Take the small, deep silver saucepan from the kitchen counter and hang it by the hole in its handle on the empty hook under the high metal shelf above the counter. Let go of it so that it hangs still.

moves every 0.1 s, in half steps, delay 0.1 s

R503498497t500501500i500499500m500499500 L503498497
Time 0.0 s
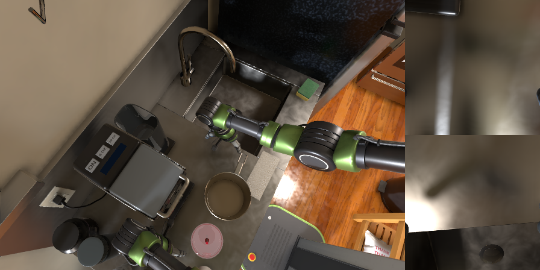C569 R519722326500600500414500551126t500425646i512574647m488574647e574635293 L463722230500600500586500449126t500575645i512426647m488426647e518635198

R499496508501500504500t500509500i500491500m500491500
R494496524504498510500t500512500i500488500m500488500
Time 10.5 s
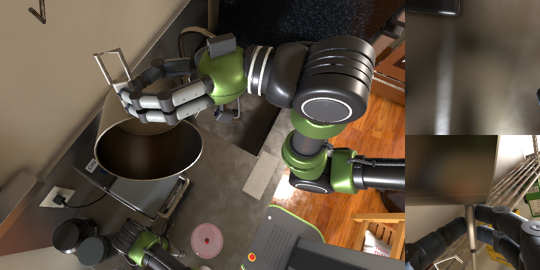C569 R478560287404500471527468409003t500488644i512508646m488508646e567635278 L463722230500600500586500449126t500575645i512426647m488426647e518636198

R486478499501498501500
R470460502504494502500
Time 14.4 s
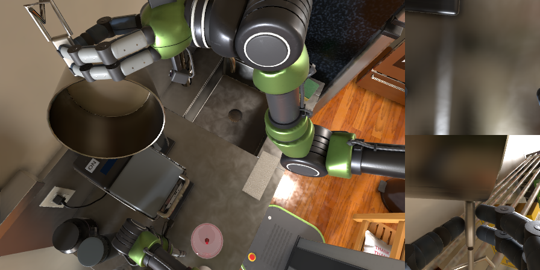C569 R462554298406500465533471410013t500483645i512513646m488512646e560624287 L463722230500600500586500449126t500575645i512426647m488426647e518635198

Rt500484500
R503500500t500492500i500511500m500512500
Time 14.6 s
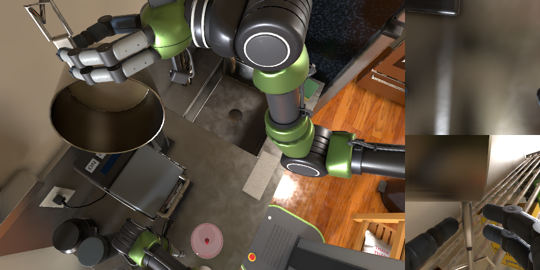C569 R462554299406501465533471410039t500469645i512526646m488525647e560624287 L463722230500600500586500449126t500575645i512426647m488426647e518635198

Rt500499500
hold
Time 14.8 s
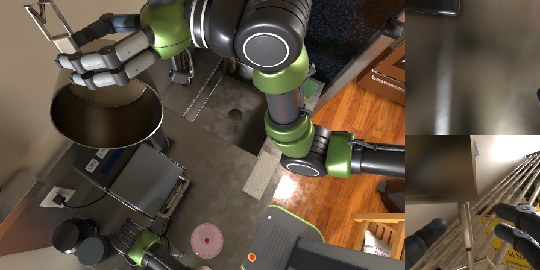C569 R462554299406501465533471410050t500465645i512532646m488532647e560624287 L463722230500600500586500449126t500575645i512426647m488426647e518635198

R507498502
R521498506
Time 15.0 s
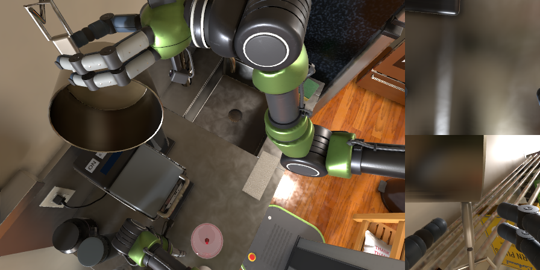C569 R462554299406501465533471410050t500465645i512533646m488533647e560624287 L463722230500600500586500449126t500575645i512426647m488426647e518635198

R540498512
R561502521
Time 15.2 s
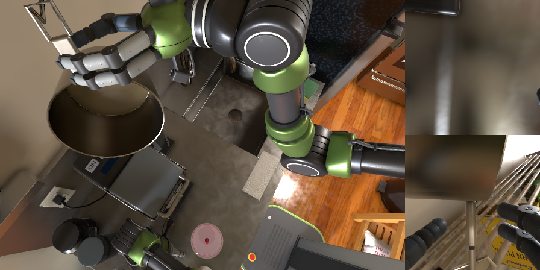C569 R463554299406501465533471410050t500465645i512533646m488533647e561624288 L463722230500600500586500449126t500575645i512426647m488426647e518635198

R579504526
R594510534
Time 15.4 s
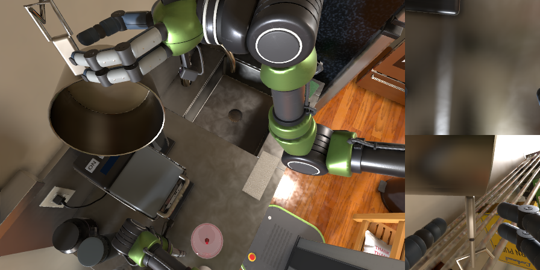C569 R468555301406501465533471410050t500466645i512533646m488533647e563626290 L463722230500600500586500449126t500575645i512426647m488426647e518635198

R603514535
R592516531
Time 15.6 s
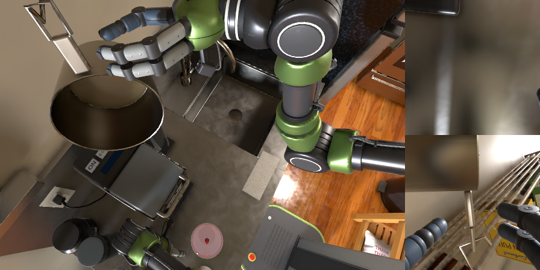C569 R476556304406501465533471410050t500466645i512533646m488533647e567629293 L463722230500600500586500449126t500575645i512426647m488426647e518635198

R572512524
R543508513
